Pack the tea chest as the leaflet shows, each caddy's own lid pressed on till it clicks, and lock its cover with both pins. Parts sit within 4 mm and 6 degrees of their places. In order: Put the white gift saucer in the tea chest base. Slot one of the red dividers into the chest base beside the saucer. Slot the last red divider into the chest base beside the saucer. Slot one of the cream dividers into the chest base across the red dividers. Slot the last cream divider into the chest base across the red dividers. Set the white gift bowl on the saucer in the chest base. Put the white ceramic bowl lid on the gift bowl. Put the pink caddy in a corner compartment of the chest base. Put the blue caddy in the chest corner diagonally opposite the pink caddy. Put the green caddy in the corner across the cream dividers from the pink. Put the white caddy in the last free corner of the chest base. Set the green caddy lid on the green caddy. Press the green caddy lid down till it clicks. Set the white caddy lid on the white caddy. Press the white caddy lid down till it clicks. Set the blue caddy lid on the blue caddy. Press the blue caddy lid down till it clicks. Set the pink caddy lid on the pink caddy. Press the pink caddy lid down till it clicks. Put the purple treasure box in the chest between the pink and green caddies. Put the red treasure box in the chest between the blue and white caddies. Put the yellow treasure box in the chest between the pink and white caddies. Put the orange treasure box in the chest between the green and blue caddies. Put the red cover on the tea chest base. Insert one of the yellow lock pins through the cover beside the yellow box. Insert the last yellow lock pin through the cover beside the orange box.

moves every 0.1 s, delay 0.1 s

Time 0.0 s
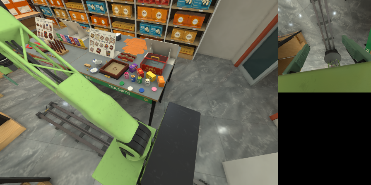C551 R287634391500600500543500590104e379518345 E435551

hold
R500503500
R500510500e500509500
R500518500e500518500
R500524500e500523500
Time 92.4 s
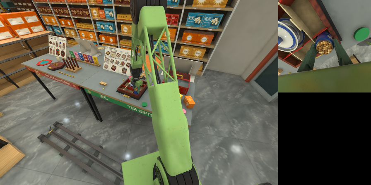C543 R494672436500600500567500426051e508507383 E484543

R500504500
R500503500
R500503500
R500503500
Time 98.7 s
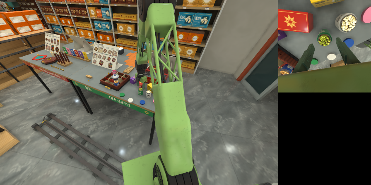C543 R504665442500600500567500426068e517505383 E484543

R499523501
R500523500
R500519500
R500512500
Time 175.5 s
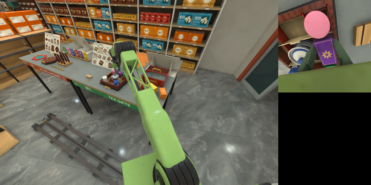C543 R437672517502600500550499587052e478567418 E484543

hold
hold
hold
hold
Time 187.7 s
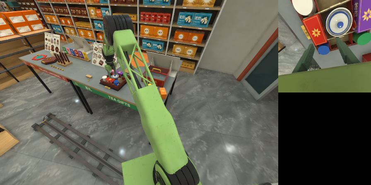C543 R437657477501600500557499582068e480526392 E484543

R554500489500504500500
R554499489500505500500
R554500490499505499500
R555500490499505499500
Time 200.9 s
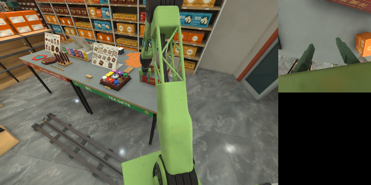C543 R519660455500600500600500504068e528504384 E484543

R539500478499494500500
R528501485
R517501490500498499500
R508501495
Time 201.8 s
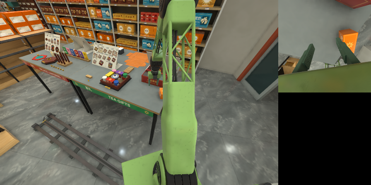C543 R535660446500600500599500512068e536501381 E484543

B495494490
B486485476
B481479468
B484482473
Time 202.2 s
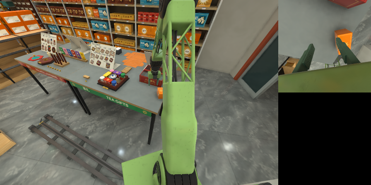C543 R535660446500600500599500512068e540501380 E484543

hold
hold
hold
hold
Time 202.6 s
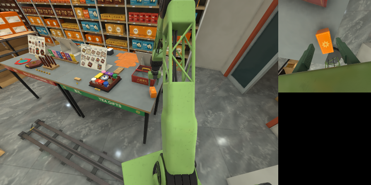C543 R535660446500600500599500512068e537501381 E484543

hold
hold
R500505500
R501510500
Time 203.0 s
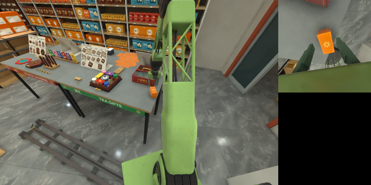C543 R535661446500600500599500512068e536502382 E484543

R501512500
R501509500
R500505500
hold
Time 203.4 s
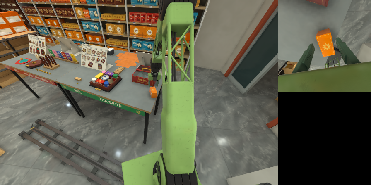C543 R535665446500600500599500512068e537504384 E484543

hold
hold
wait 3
R500507500
R500514500
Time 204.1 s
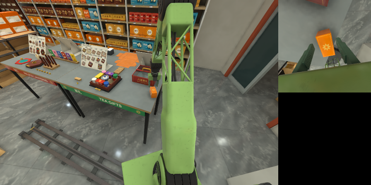C543 R535665446500600500599500512068e537504385 E484543

R500520500
R500520500500499500500
R500517500
R500512500500500500500
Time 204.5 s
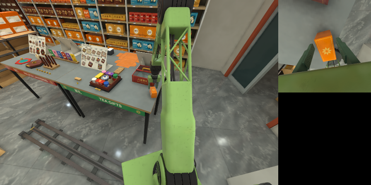C543 R535673446500600500599500513068e536509390 E484543

R500505499
hold
hold
R500500500500500500481
hold
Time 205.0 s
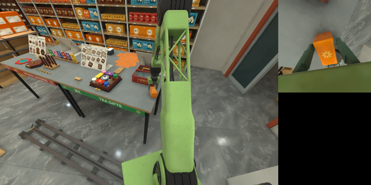C543 R535675446500600500599500513068e536510391 E484543

hold
hold
hold
hold
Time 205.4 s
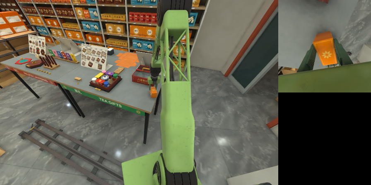C543 R535675446500600500599500513051e536510391 E484543

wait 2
R500491500
R498482501500501500500
R489475504500503500500
R477474509500505500500
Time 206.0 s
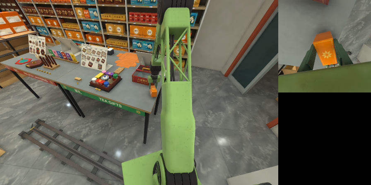C543 R533669447500600500599500511051e535507387 E484543

R464480514500506500500
R456487517500507500500
R452493519500507500500
R451492519500507500500
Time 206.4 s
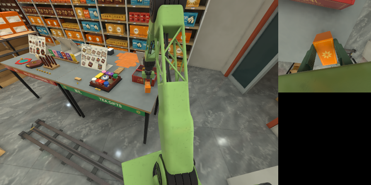C543 R516663453500600500600500501051e525506385 E484543

R451491519500506500500
R451492519500506500500
R452493518500507500500
R452492518500507501500
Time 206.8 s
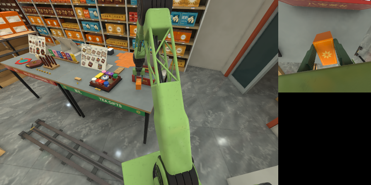C543 R495659461501600500600499491051e512509387 E484543

R452492519500506501500
R452492519500506500500
R451493519500507500500
R451492519500507500500
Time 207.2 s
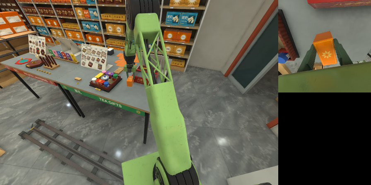C543 R474656469501600499598499481051e501514389 E484543

R452491518501506501500
R452492519501506501500
R452493519500507500500
R451492519500507500500
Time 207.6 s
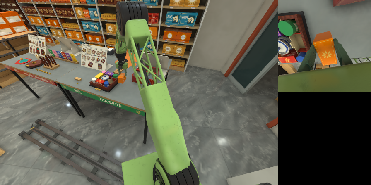C543 R453652477500600500596500472051e489521391 E484543

R452493518500506500500
R453492518500506500500
R453497518500507501500
R458504516501507501500
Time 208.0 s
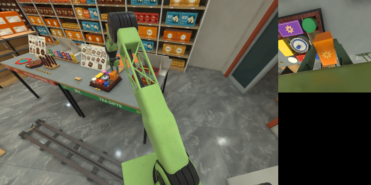C543 R431650486500600499592500461051e478531395 E484543

R474518510501505500500
R491530504500503500500
R500528501
R501518500
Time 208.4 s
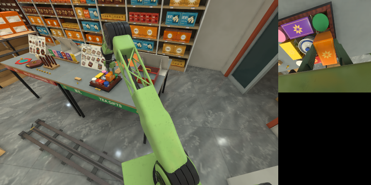C543 R426660487500600500590499457051e473539399 E484543

R500507499
hold
hold
hold
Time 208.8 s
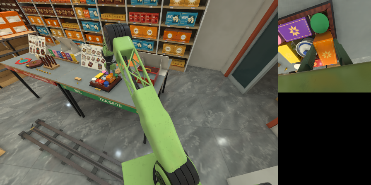C543 R426662487500600500591500457051e472540399 E484543

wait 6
R500499499
hold
hold
hold
R500500500
R500502500
R500504499
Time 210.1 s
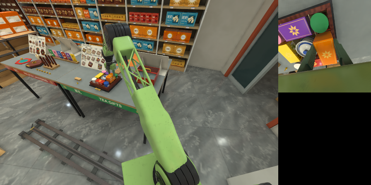C543 R426662487500600500591500457051e472540399 E484543

R500505499
R500505499
R500505500
R500505500
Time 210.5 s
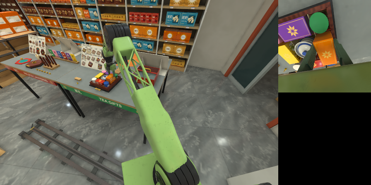C543 R426664487500600500591500457051e472541400 E484543

R500505500
R500506500
R500505500
R500505500
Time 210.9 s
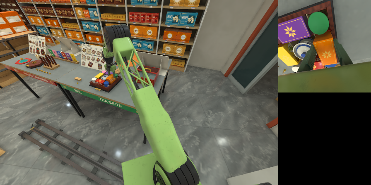C543 R426666487500600500591500457051e472542400 E484543

R500505500
R500505500
R500505500
R500504500
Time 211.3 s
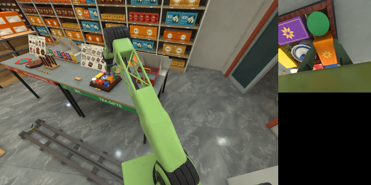C543 R426669487500600500591500457051e471543401 E484543

R500505500
R500505500
R500504500
R500503500
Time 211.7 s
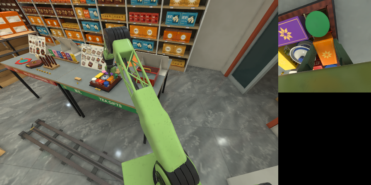C543 R426671487500600500591500457051e471544402 E484543

R500503500
R500503500
hold
hold
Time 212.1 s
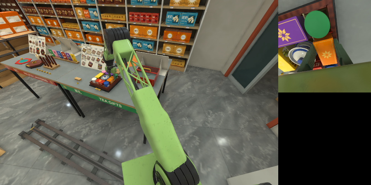C543 R426672487500600500591500457051e471545402 E484543

hold
hold
R500500500500500500505
hold
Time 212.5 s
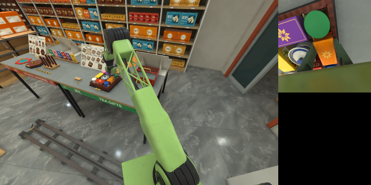C543 R426672487500600500591500458055e471545402 E484543

R500501500
hold
hold
hold
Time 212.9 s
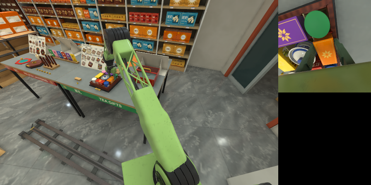C543 R426672487500600500591500457056e471545402 E484543

R500492500
R502482500500501500484
R509470502500508500500
R519466505500515500500
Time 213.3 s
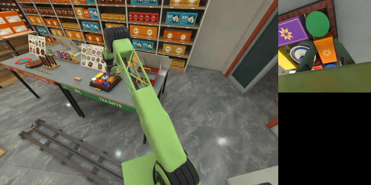C543 R427667487500600500590500456051e473541400 E484543

R534475509500520500500
R546487512500522500500
R553494514499523500500
R553494513499523500500
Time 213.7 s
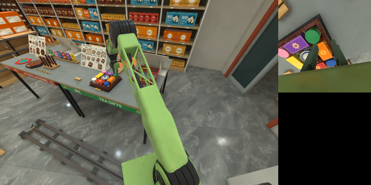C543 R442658491500600500573500431040e484535401 E484543

R553493513500522500500
R553493514500522499500
R553493514500523499500
R553495514500523500500
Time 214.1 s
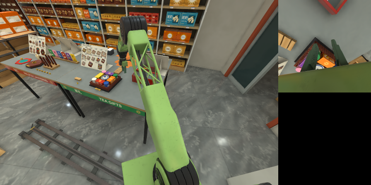C543 R465655497500600499546500411040e498532404 E484543

R553494514500522500500
R553494514500522500500
R553494513500522499500
R553493513500523499500
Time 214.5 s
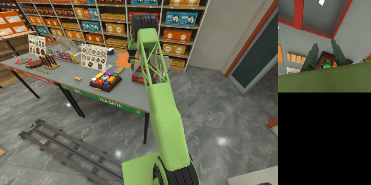C543 R488653503499600499514500401040e511531406 E484543

R552494514500523500500
R552494514500522500500
R549494513500520499500
R542495511500518499500
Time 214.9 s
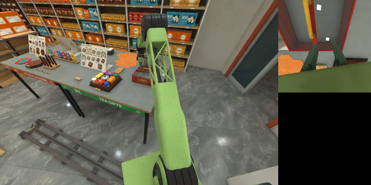C543 R510650509500600499481499402040e524531409 E484543

R530497508501513500500
R519498505501508500500
R508499502
hold
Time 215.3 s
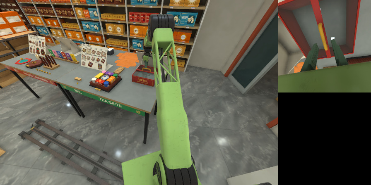C543 R521648512500600500464500407040e529532410 E484543

hold
R500500500
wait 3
R500507500
R500514500499501500500
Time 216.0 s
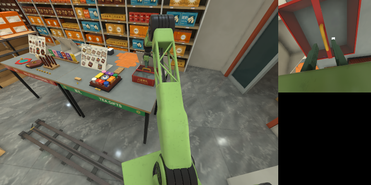C543 R522649512500600500465500406040e529532410 E484543

R500521500
R500522500
R499517499
R499511500
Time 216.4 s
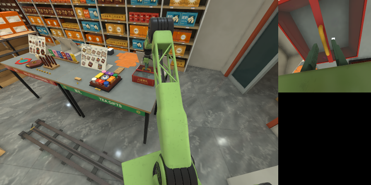C543 R522657512500600499464499407040e529536413 E484543

R500505500
hold
hold
R500500500500500500460
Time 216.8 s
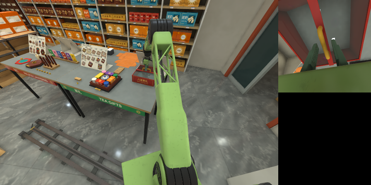C543 R522659512500600499464499407040e529537413 E484543

hold
hold
hold
hold
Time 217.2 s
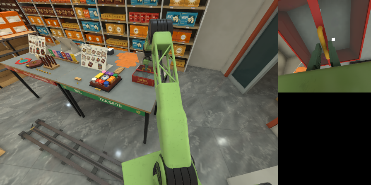C543 R522659512500600499464499407012e529537413 E484543

hold
hold
hold
R500491500
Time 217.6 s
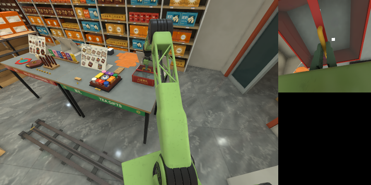C543 R522659512500600499464499407011e529537413 E484543

R500480500
R500462500
R497449500501500500500
R486448497501501500500
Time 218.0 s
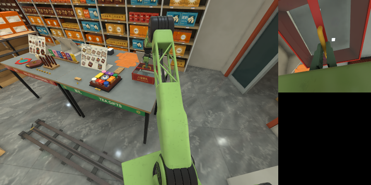C543 R521646512500600499464499407011e529531409 E484543

R472458494
R458476492500501500500
R450490491
R446497490
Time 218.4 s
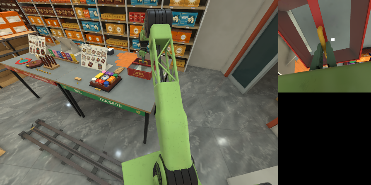C543 R505635509500600500462500407011e521525404 E484543

R446498489500500500500
R446498489
R446498490500501500500
R446499490
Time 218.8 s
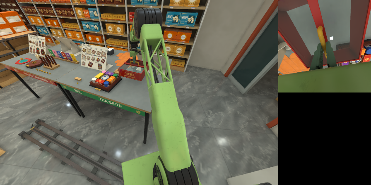C543 R479635504501600500461500408011e508525401 E484543

R446498489
R446498489
R446498490501501501500
R446499490
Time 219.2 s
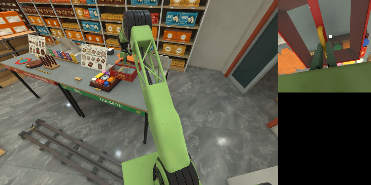C543 R456635499500600501460500409011e495527399 E484543

R447498490
R446498490
R446498490500500500500
R446498489
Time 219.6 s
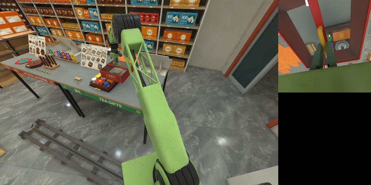C543 R436635495500600500459500409011e482531397 E484543

R446499490500501500500
R447500490
R448501490
R458510491
